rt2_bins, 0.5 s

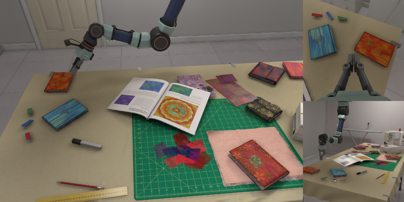R 78 -564 107, 31 -58 -75, -89 -46 0, 1. Camera 1079 -250 750, -76 5 -65, 8 100 -1

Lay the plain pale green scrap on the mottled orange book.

0 87 59 112 123 126 97 254
